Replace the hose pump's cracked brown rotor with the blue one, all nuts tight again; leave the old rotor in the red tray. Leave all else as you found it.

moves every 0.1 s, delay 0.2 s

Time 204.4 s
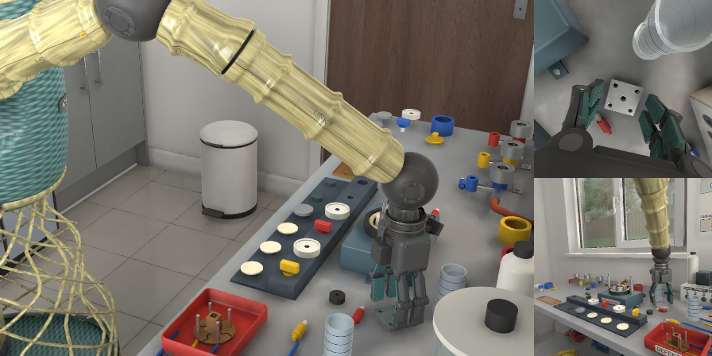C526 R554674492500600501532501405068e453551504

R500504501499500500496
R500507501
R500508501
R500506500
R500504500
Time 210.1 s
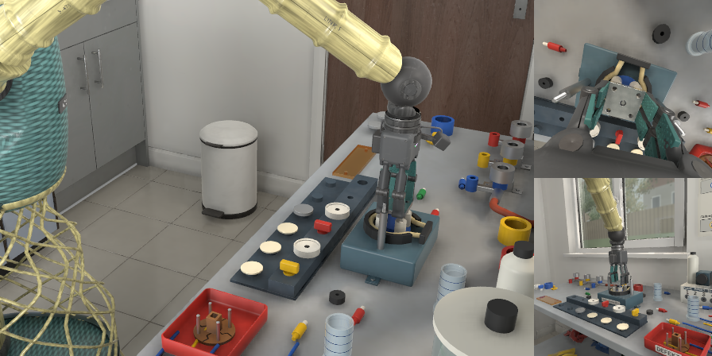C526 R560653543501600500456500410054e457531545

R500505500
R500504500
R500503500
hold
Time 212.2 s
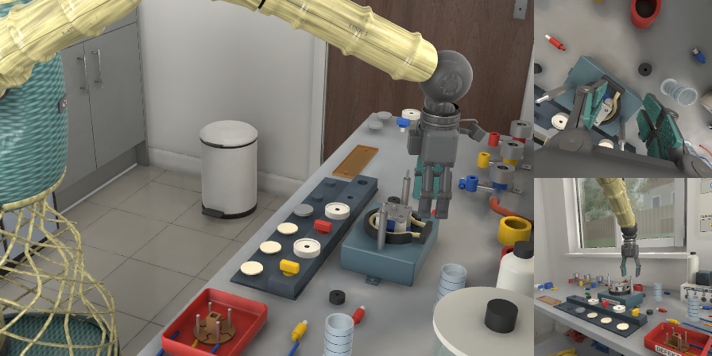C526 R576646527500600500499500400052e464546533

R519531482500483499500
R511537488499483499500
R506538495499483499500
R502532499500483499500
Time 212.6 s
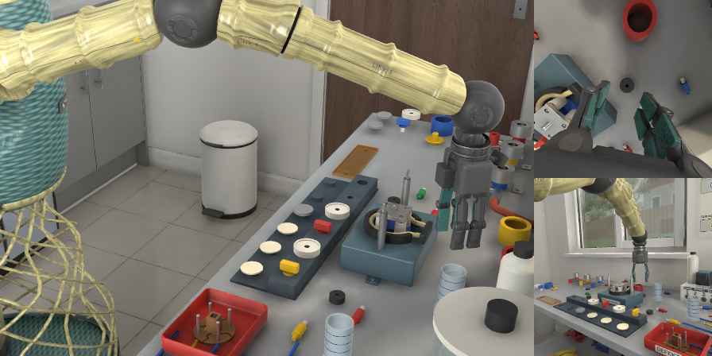C526 R584657519500600500521501402052e469561530

R501523501500484499500
R500516501499487500500
R500509501500492500500
hold
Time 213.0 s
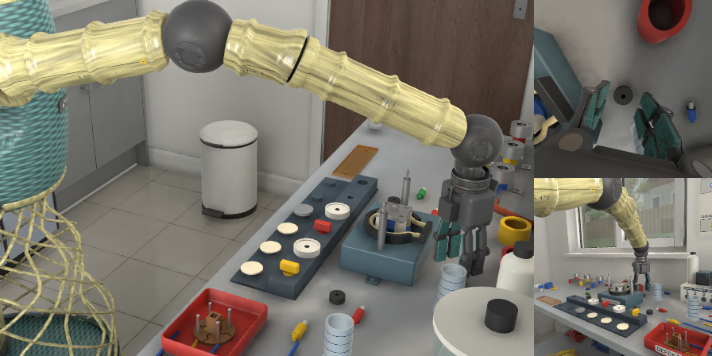C526 R585669518500600500544500410052e472570529

R499500500500499500500
hold
hold
hold
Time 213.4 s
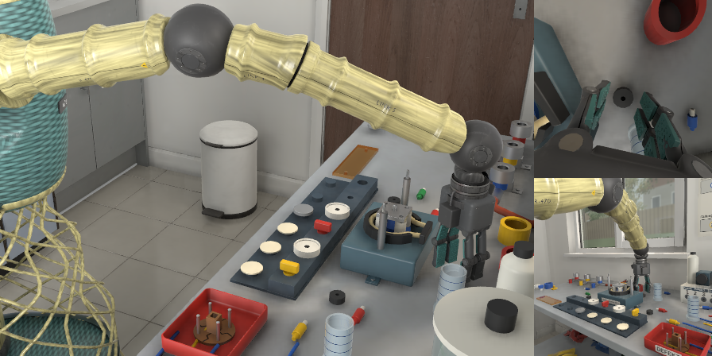C526 R585671518500600500549500413052e473572528

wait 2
R500503500
R499507499
R499511499
R500511500
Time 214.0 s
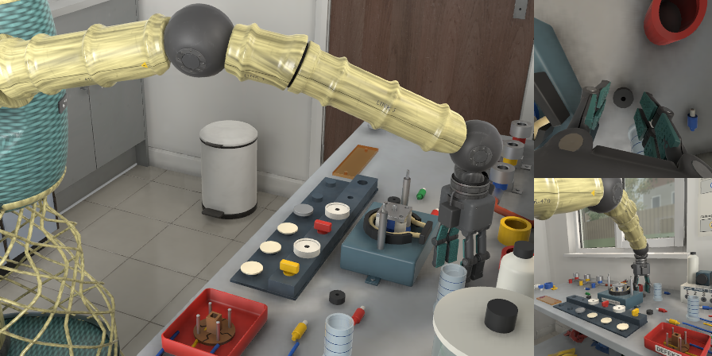C526 R585671518500600500549500413052e473573528

R500508501
R500504501
hold
hold
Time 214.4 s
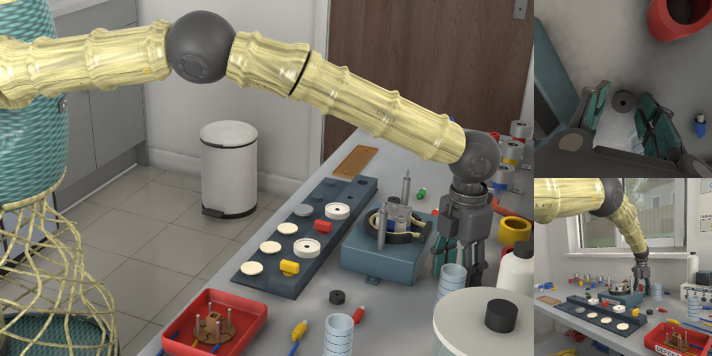C526 R585676518500600500549500413052e473575528

R500500501500500500473
hold
hold
R500499500
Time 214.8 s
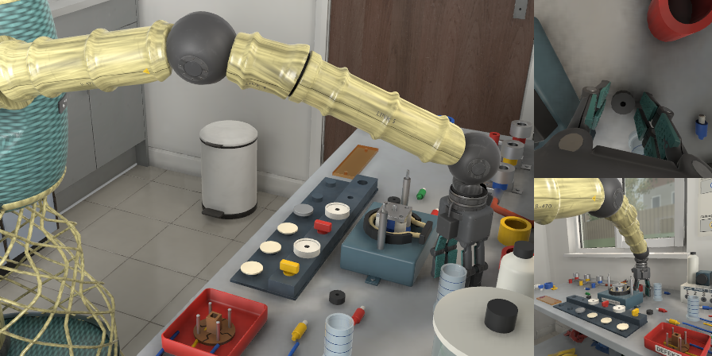C526 R585676518500600500549500413049e473575528

hold
hold
R500497500
R499492501500499499500
R498480502499492499500e496487493
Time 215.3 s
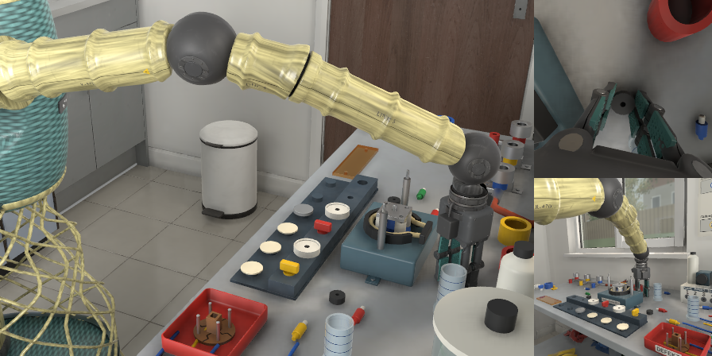C526 R585676518500600500549500413033e473575528

R496468504499484500500e492480493
R492458511500481500500
R485456519500480501500
R478458526500480501500
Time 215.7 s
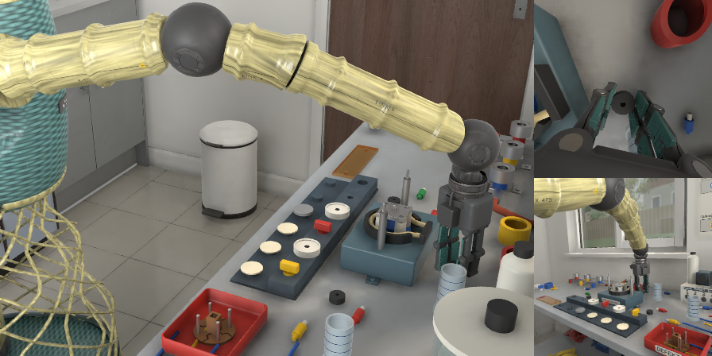C526 R584667519501600500562499422033e470566526

R474465532500481501500
R471473536500481501500
R469479539500480501500
R470484537500480501500
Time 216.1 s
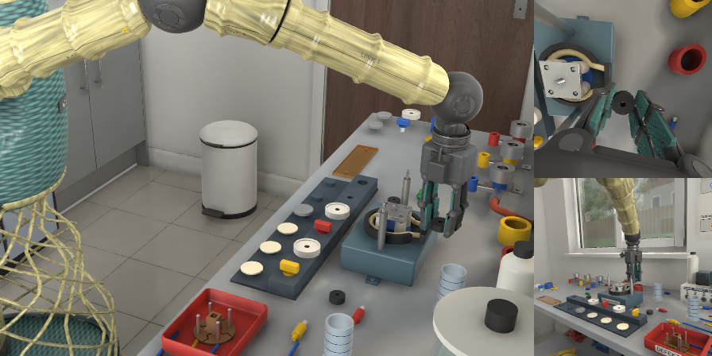C526 R575650531501600499582499443033e461547525

R474489533500481500500
R481499524501485501500
R489505515501489501500
R495508506500494501500
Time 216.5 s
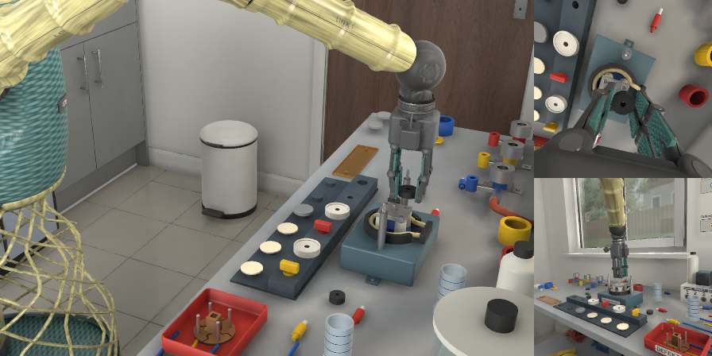C526 R564644544501600499594499466033e455537525

R499505502500498500500
R500502501
hold
hold
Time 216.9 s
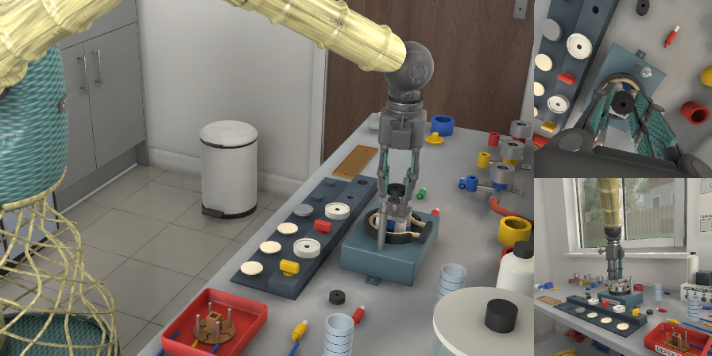C526 R561647548500600500597500476033e455537525

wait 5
R499500498
R498500495
R498501492
R498502491
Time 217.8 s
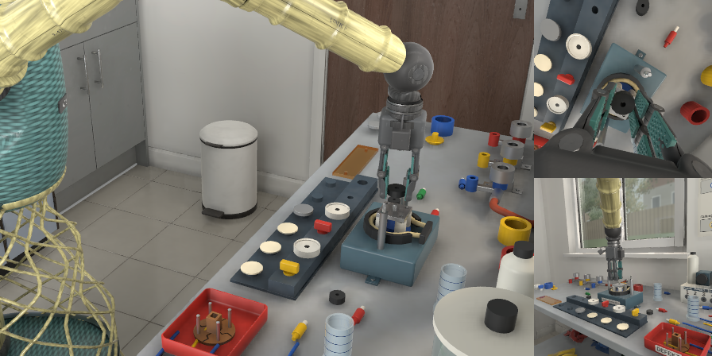C526 R561647547500600500597500476033e454537524

R498503492
R498503494
R499504497
R499506499
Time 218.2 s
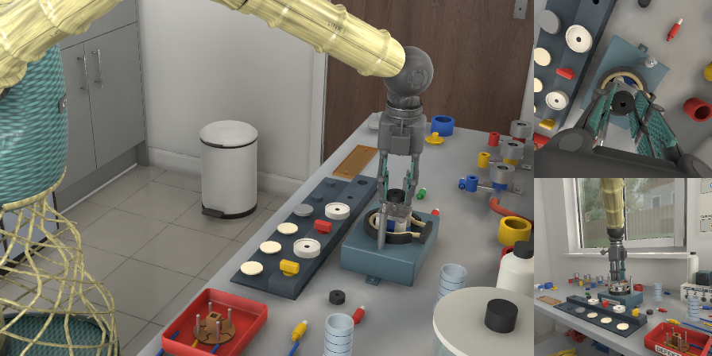C526 R560648544500600500597500476033e454537523

R500507500
R500506501e502505497
hold
R500501500500500500500
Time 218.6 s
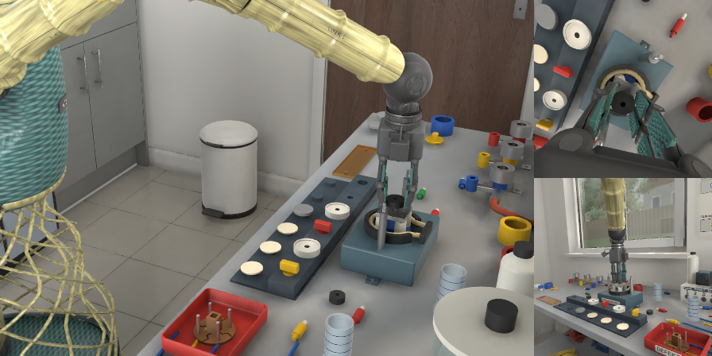C526 R560651543500600500597500476033e454538522

hold
hold
R500501500500512500500
R500501500500526500500
R500501500500538500500
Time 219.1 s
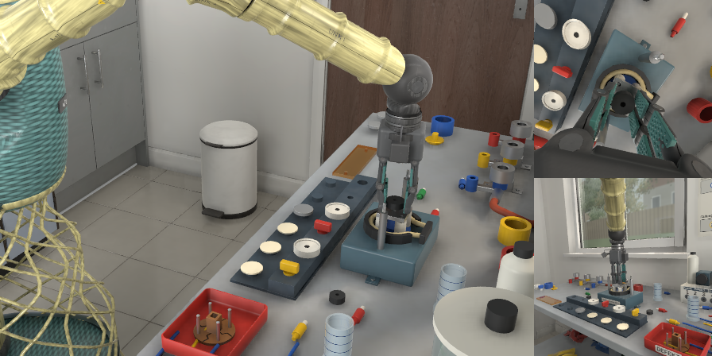C526 R560651543500600500597500474033e455538522

R500501500500546500500
R500501500500550500500
R500501500500551500500
R499501500500551500500
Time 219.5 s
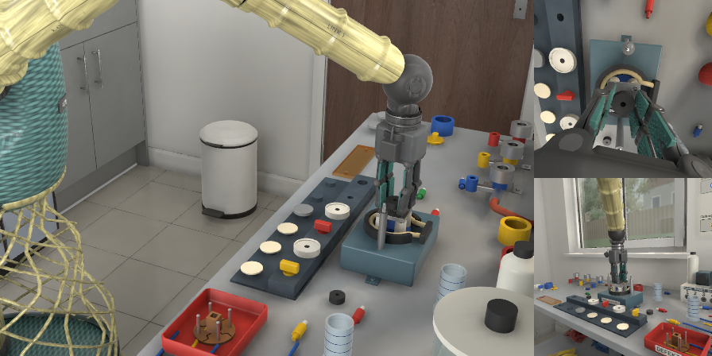C526 R560651543500600500565500424033e456534532

R499501500500551500500
R499501500500551500500e503495526
R499501500501551500500
R499501500501551500500
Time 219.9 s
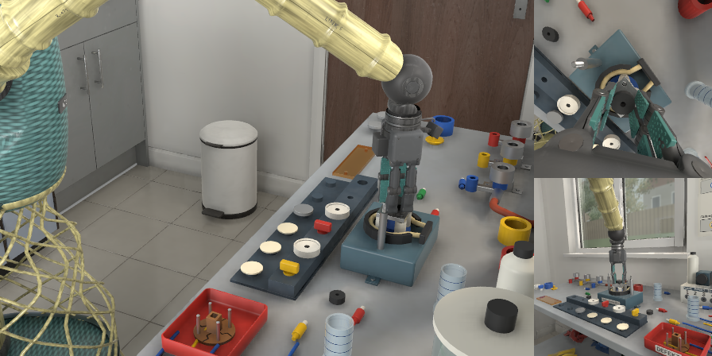C526 R560651543500600500495500400033e457531544

R499501500501551500500
R499501500501551500500
R499501500501551500500
R499501500500551500500
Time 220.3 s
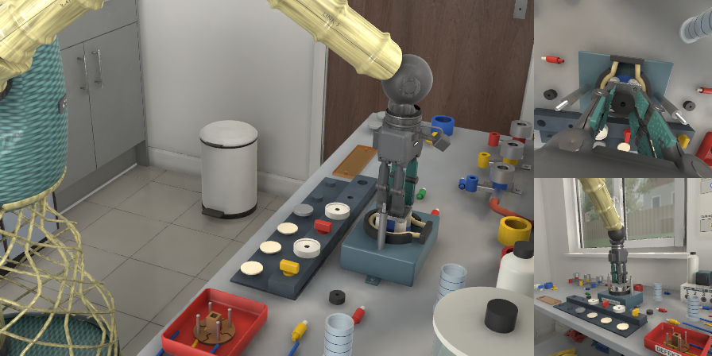C526 R560651543500600500434500425033e458530553

R499501500500551500500
R499501500500550500500
R499501500500550499500
R499501500500551499500
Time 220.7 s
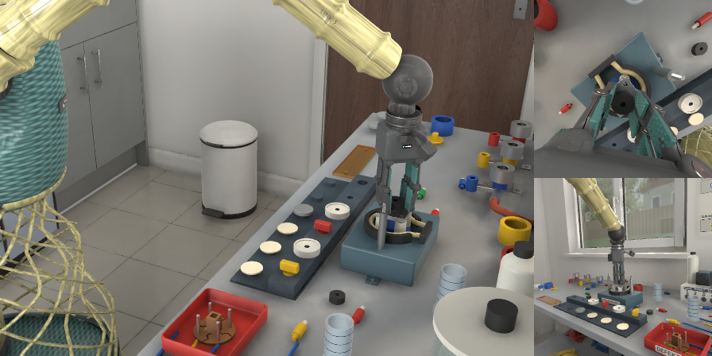C526 R560651543500600500400500492033e460531567

R499501500500551500500
R499501500500551500500
R499501500500550500500
R499501500500542500500
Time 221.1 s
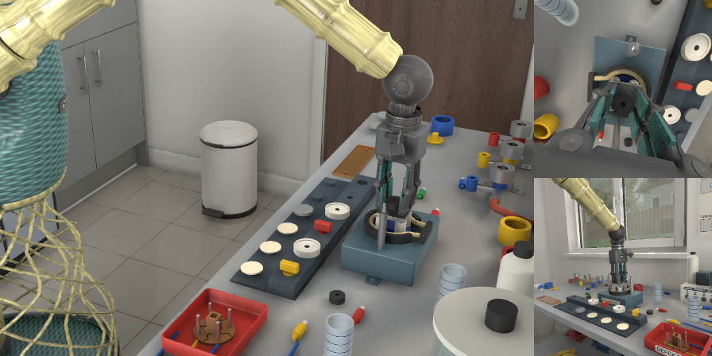C526 R560651542500600500429500570033e462535582

R499501500500531500500
R499501500500517500500
R499501500500506500500
hold
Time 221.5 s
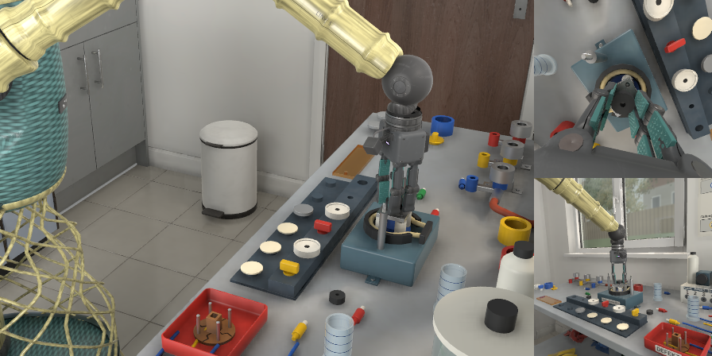C526 R560651542500600500474500596033e463538588

hold
R500500500500500500500
hold
hold
hold
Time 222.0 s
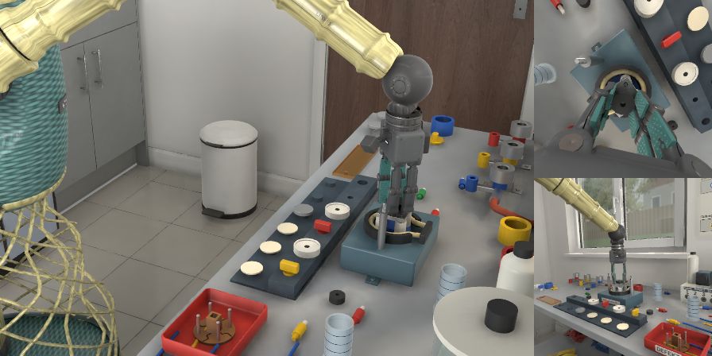C526 R560651542500600500479500598033e463539589

R500500500500487500511
R499501500500473500500
R499501500500459500500
R500500500500450500500
R500499500500445500500
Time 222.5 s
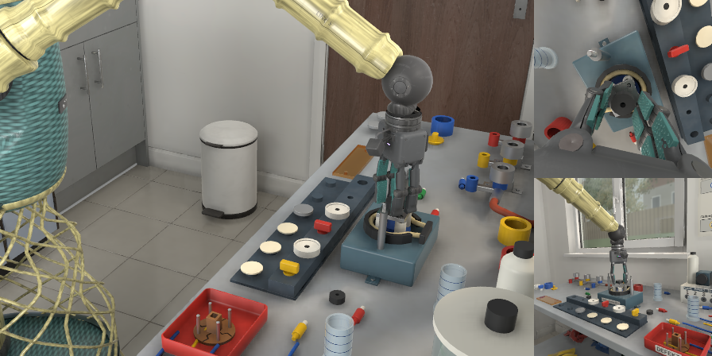C526 R559652542500600500446500584044e462536584

R500499500500445500500
R500499500500444500500
R500500501500445500500
R500500501500445500500
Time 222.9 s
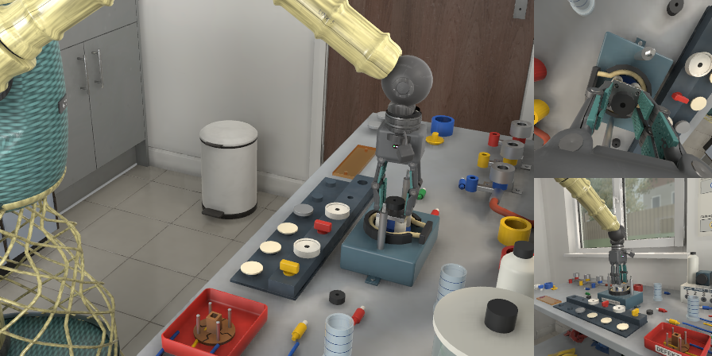C526 R560652542500600500401500517044e460532571

R500499500500445500500
R499499500500444500500
R499500500500444500500
R500500500500445500500
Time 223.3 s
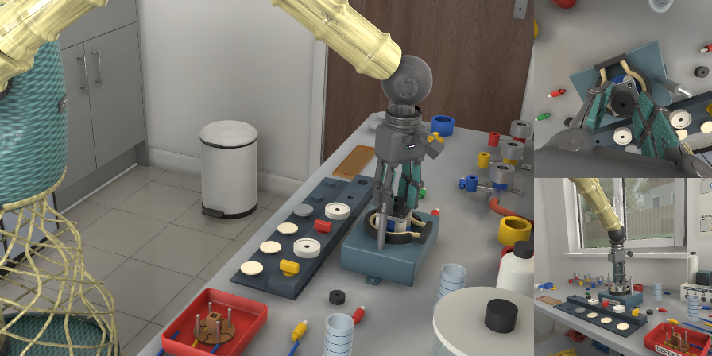C526 R560651543500600500415500447044e459530561

R500500500500445500500
R500500500499445500500
R499500501499444500500
R500500501500445500500e496509465
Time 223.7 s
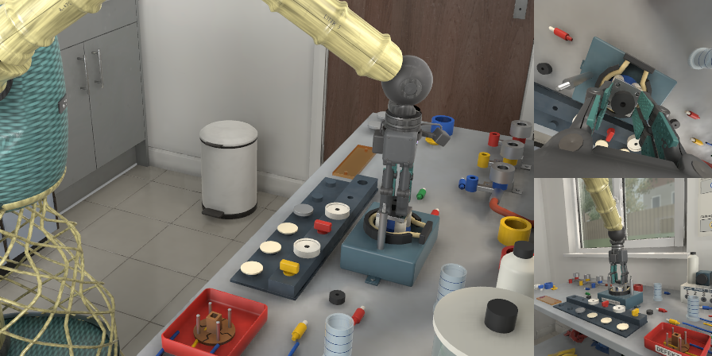C526 R560651543500600500483500401044e457530547

R500500500500445500500
R500500499500444500500
R500499501500445500500
R499499501500445500500
